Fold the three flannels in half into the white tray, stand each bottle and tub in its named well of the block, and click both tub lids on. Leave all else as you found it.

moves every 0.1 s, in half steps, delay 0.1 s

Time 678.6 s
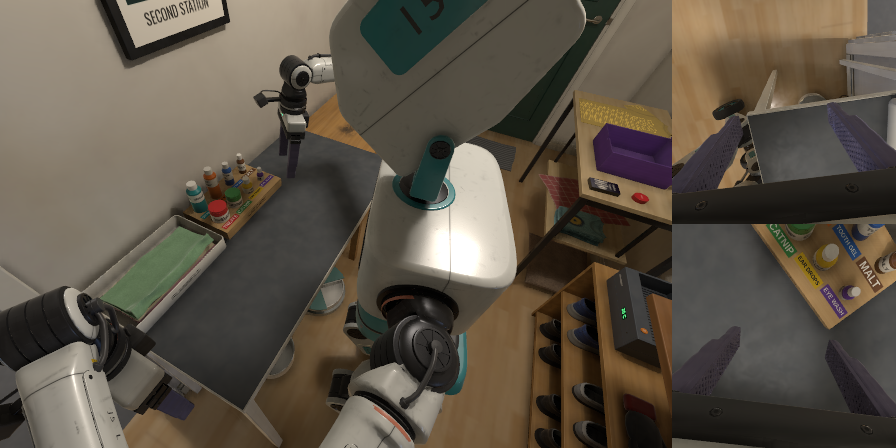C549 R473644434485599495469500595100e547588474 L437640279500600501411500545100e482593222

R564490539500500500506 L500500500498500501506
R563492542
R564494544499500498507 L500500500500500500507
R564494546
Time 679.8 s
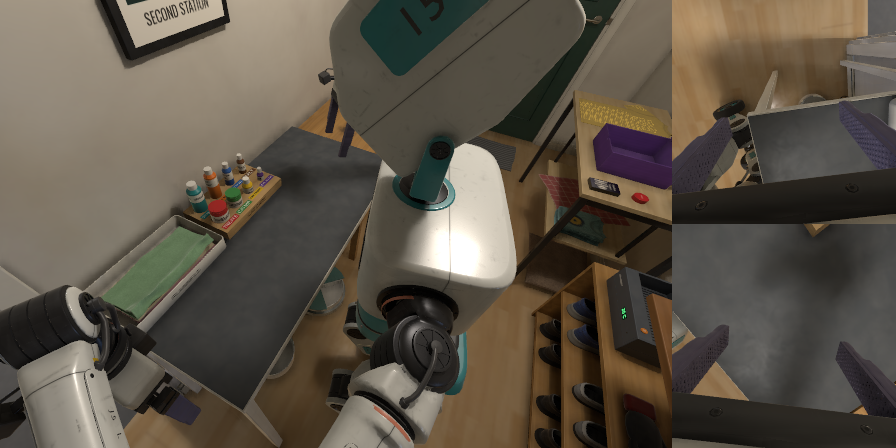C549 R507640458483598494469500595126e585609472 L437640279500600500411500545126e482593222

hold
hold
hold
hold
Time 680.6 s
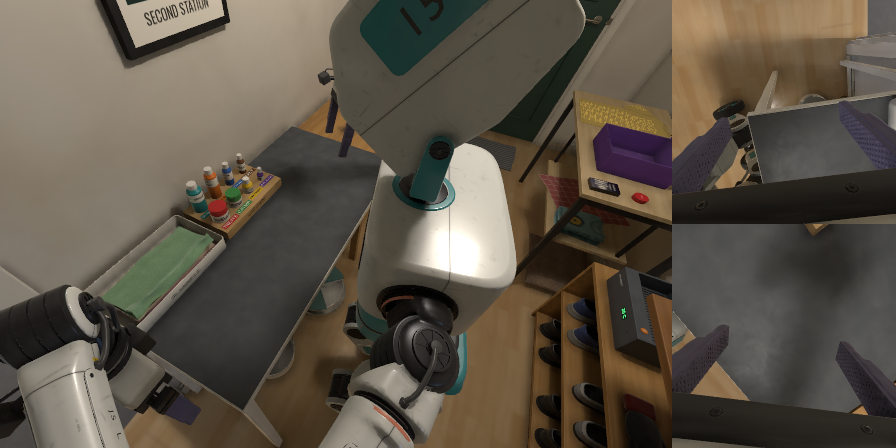C549 R507640458483598495469500595126e584608473 L437640279500600500411500545126e482593222

hold
hold
hold
hold
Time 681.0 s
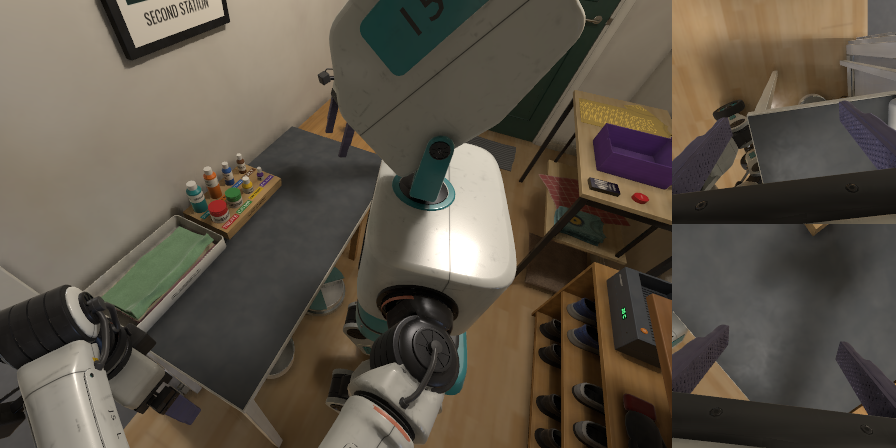C549 R507640458483598494469500595126e584608473 L437640279500600500411500545126e482593222

done
